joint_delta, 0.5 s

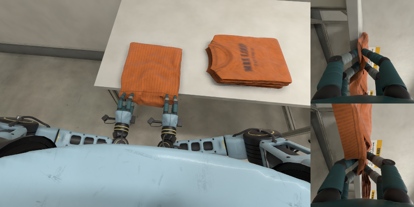R joints 29 19 -107 90 -62 -95 115, 396 -35 809, 100 0 -2, 2 0 100, 2, tips 19 -6 132, 19 12 132, -19 9 132, -19 -8 132. L joints 22 43 -100 102 -72 -88 -58, 390 159 810, 100 0 -2, 2 0 100, 0, tips 18 5 132, 19 -11 131, -19 -10 133, -19 6 132. Torso joints 713. Base. Head 6 66. Camera 111 7 1390, 40 4 -91, 10 -99 0

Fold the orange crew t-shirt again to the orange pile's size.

R499499498500499497500498t500524486i500465478m500466477r500534477 L496501499502497497504499t500477486i500532480m500535477r500466476 B500500500 E500500
